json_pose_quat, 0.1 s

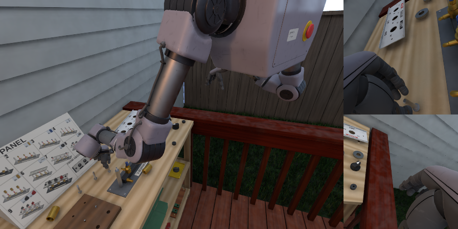R 400 -330 286, 0 0 -100, 100 0 0, 96, tips 15 -12 123, 26 105 124, 5 106 125, -16 106 122, -40 102 103. L 458 388 62, 0 0 -100, -87 50 0, 17, tips 15 -30 124, 22 -62 126, 5 -63 126, -11 -40 66, -27 -38 59. Base. Camera -257 527 686, 69 -53 -49, -63 -77 -4
{"right": {"position": [0.400, -0.330, 0.286], "rotation": [0.002, -0.706, -0.708, 0.002], "gripper": 0.096, "thumb": [0.015, -0.012, 0.123], "index": [0.026, 0.105, 0.124], "middle": [0.005, 0.106, 0.125], "ring": [-0.016, 0.106, 0.122], "little": [-0.040, 0.102, 0.103]}, "left": {"position": [0.458, 0.388, 0.062], "rotation": [0.002, 0.500, -0.866, 0.000], "gripper": 0.017, "thumb": [0.015, -0.030, 0.124], "index": [0.022, -0.062, 0.126], "middle": [0.005, -0.063, 0.126], "ring": [-0.011, -0.040, 0.066], "little": [-0.027, -0.038, 0.059]}, "base": [0.000, 0.000, 0.000]}

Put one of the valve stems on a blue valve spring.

{"right": {"position": [0.399, -0.330, 0.286]}, "left": {"position": [0.458, 0.388, 0.050], "rotation": [0.000, 0.500, -0.866, 0.000], "gripper": 0.008, "thumb": [0.015, -0.034, 0.124], "index": [0.021, -0.055, 0.126], "middle": [0.005, -0.057, 0.126], "ring": [-0.012, -0.040, 0.065]}}
